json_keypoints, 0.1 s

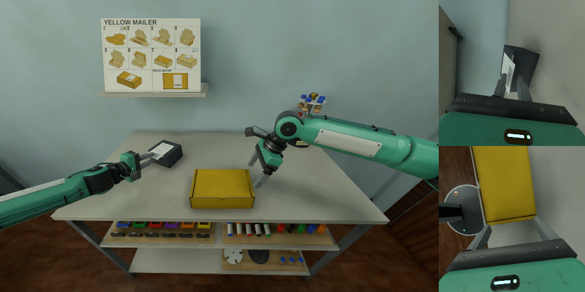R 521 -126 910, 0 34 -94, 100 1 0, 96. L 650 307 875, 87 -42 -27, -24 11 -96, 24. Base. Head 0 35. Camera 143 1 1298, 82 0 -58, 0 -100 0
{"right": {"points": [521.1, -166.9, 1023.2, 463.1, -126.4, 910.2, 579.1, -125.5, 910.5]}, "left": {"points": [545.5, 356.7, 907.1, 644.5, 309.2, 854.1, 655.2, 304.4, 896.0]}, "base": [0.0, 0.0, 0.000], "head": [-0.001, 0.610]}

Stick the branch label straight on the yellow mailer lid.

{"right": {"points": [520.9, -167.1, 1023.2, 462.9, -126.5, 910.3, 578.9, -125.6, 910.6]}, "left": {"points": [547.4, 355.9, 906.9, 646.5, 308.8, 853.8, 657.2, 304.0, 895.8]}, "base": [0.1, 0.0, 0.000], "head": [-0.004, 0.611]}
